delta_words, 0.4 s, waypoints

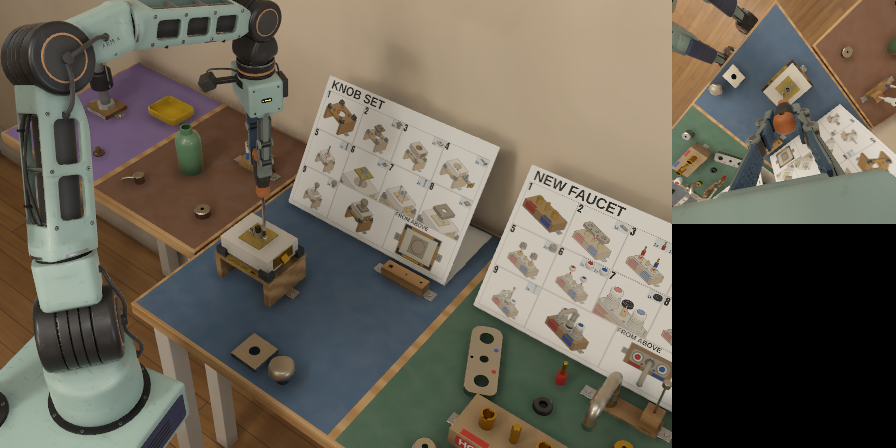R -128 859 1142, -1 100 -1, -41 0 91, 31. Base. Camera 1963, 1 66 75, 100 -1 0

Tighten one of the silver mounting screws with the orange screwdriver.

R right 3 down 8 away 1 cw 25 close 31
